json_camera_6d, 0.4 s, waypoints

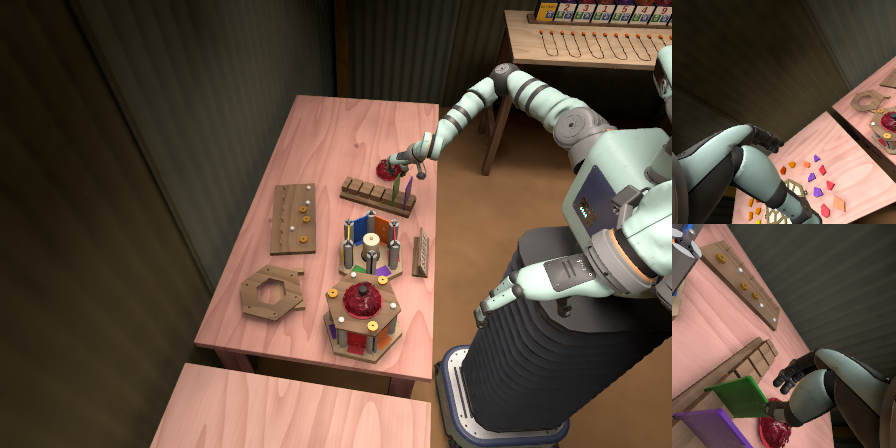R 209 -174 1432, 11 44 89, -91 -31 26, 18, tips 13 24 105, 20 54 106, 6 55 105. L 224 106 504, 3 66 75, 100 -5 0, 81, tips 13 10 103, 18 -89 104, 3 -90 105. Base. Camera 1987, -3 -65 -76
{"right": {"position": [0.209, -0.174, 1.432], "rotation": [-0.397, 0.840, -0.369, -0.912, -0.314, 0.265], "gripper": 0.018, "thumb": [0.013, 0.024, 0.105], "index": [0.020, 0.054, 0.106], "middle": [0.006, 0.055, 0.105]}, "left": {"position": [0.224, 0.106, 0.504], "rotation": [-0.038, -0.754, 0.656, 0.999, -0.050, 0.001], "gripper": 0.081, "thumb": [0.013, 0.010, 0.103], "index": [0.018, -0.089, 0.104], "middle": [0.003, -0.090, 0.105]}, "base": [0.000, 0.000, 0.000]}

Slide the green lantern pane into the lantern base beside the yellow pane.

{"right": {"position": [0.209, -0.158, 1.447], "rotation": [-0.396, 0.841, -0.368, -0.912, -0.314, 0.264], "gripper": 0.018, "thumb": [0.013, 0.025, 0.105], "index": [0.020, 0.052, 0.106], "middle": [0.005, 0.054, 0.106]}, "left": {"position": [0.224, 0.107, 0.503], "rotation": [-0.039, -0.754, 0.656, 0.999, -0.051, 0.000], "gripper": 0.081, "thumb": [0.013, 0.010, 0.103], "index": [0.018, -0.089, 0.104], "middle": [0.003, -0.090, 0.105]}, "base": [0.000, 0.000, 0.000]}
